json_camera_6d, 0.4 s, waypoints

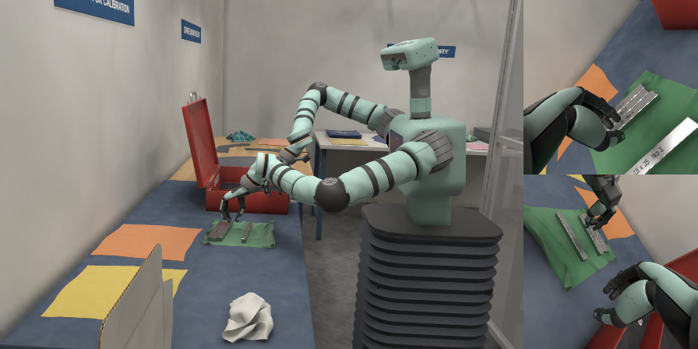R 45 62 1627, 4 97 24, -98 9 -20, 24, tips 13 21 104, 18 58 105, 3 58 105. L -90 137 1485, -3 97 22, 99 6 -11, 12, tips 11 -27 104, 19 -51 106, 3 -51 105. Base. Camera 528, 4 -97 -23
{"right": {"position": [0.045, 0.062, 1.627], "rotation": [0.211, 0.226, -0.951, -0.976, 0.092, -0.195], "gripper": 0.024, "thumb": [0.013, 0.021, 0.104], "index": [0.018, 0.058, 0.105], "middle": [0.003, 0.058, 0.105]}, "left": {"position": [-0.090, 0.137, 1.485], "rotation": [0.122, -0.217, 0.969, 0.992, 0.057, -0.112], "gripper": 0.012, "thumb": [0.011, -0.027, 0.104], "index": [0.019, -0.051, 0.106], "middle": [0.003, -0.051, 0.105]}, "base": [0.000, 0.000, 0.000]}

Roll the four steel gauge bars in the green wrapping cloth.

{"right": {"position": [0.046, 0.062, 1.627], "rotation": [0.212, 0.226, -0.951, -0.976, 0.092, -0.195], "gripper": 0.024, "thumb": [0.013, 0.021, 0.104], "index": [0.018, 0.057, 0.105], "middle": [0.004, 0.057, 0.105]}, "left": {"position": [-0.113, 0.136, 1.487], "rotation": [0.135, -0.219, 0.966, 0.990, 0.067, -0.123], "gripper": 0.023, "thumb": [0.013, -0.023, 0.104], "index": [0.018, -0.056, 0.105], "middle": [0.003, -0.056, 0.105]}, "base": [0.000, 0.000, 0.000]}
